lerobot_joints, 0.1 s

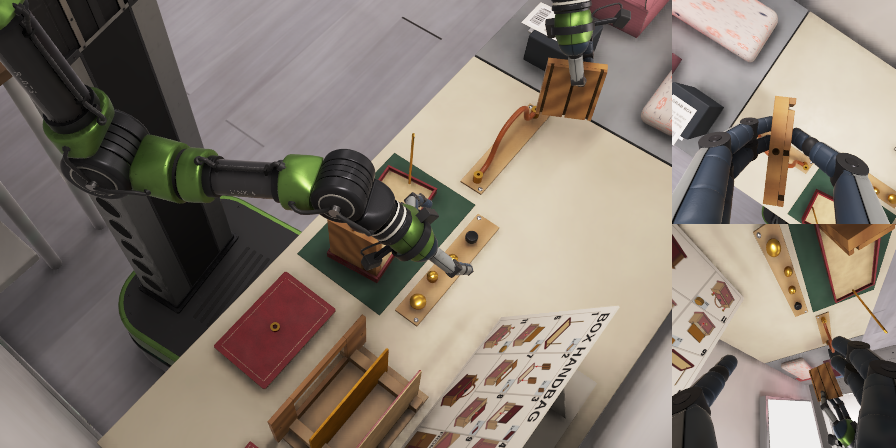R joints -19 3 98 -8 -52 -117, 572 6 1025, 22 57 -79, -89 44 7, 104, tips 0 -61 146, 12 60 147, -12 60 147. L joints 26 19 83 39 -88 82, 623 409 1035, 28 15 -95, 37 -93 -4, 13, tips 0 13 144, 12 -16 146, -12 -16 146. Torso joints 815. Base. Camera 771 -533 2039, -30 41 -86, 84 53 -4
{"right_j1.pos": -19.2, "right_j2.pos": 2.7, "right_j3.pos": 97.6, "right_j4.pos": -7.6, "right_j5.pos": -51.7, "right_j6.pos": -117.2, "right_grip.pos": 82, "right_thumb_x.pos": 0.0, "right_thumb_y.pos": -61.1, "right_thumb_z.pos": 145.7, "right_index_x.pos": 11.5, "right_index_y.pos": 59.5, "right_index_z.pos": 146.8, "right_middle_x.pos": -11.5, "right_middle_y.pos": 59.5, "right_middle_z.pos": 146.9, "left_j1.pos": 25.9, "left_j2.pos": 19.1, "left_j3.pos": 83.1, "left_j4.pos": 39.2, "left_j5.pos": -87.9, "left_j6.pos": 82.0, "left_grip.pos": 10, "left_thumb_x.pos": 0.0, "left_thumb_y.pos": 13.4, "left_thumb_z.pos": 144.1, "left_index_x.pos": 11.5, "left_index_y.pos": -16.4, "left_index_z.pos": 145.8, "left_middle_x.pos": -11.5, "left_middle_y.pos": -16.5, "left_middle_z.pos": 146.1, "t1.pos": 814.9, "forward.pos": 0.0, "left.pos": 0.0, "turn_left.pos": 0.0}

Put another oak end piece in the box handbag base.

{"right_j1.pos": -19.2, "right_j2.pos": 2.7, "right_j3.pos": 97.7, "right_j4.pos": -7.6, "right_j5.pos": -51.7, "right_j6.pos": -117.2, "right_grip.pos": 82, "right_thumb_x.pos": 0.0, "right_thumb_y.pos": -61.6, "right_thumb_z.pos": 145.7, "right_index_x.pos": 11.5, "right_index_y.pos": 59.7, "right_index_z.pos": 146.6, "right_middle_x.pos": -11.5, "right_middle_y.pos": 59.7, "right_middle_z.pos": 146.7, "left_j1.pos": 23.6, "left_j2.pos": 14.0, "left_j3.pos": 97.3, "left_j4.pos": 40.2, "left_j5.pos": -97.4, "left_j6.pos": 85.8, "left_grip.pos": 0, "left_thumb_x.pos": 0.0, "left_thumb_y.pos": -9.7, "left_thumb_z.pos": 132.1, "left_index_x.pos": 11.5, "left_index_y.pos": 3.4, "left_index_z.pos": 137.0, "left_middle_x.pos": -11.5, "left_middle_y.pos": 4.4, "left_middle_z.pos": 137.1, "t1.pos": 815.0, "forward.pos": 0.0, "left.pos": 0.0, "turn_left.pos": 0.0}
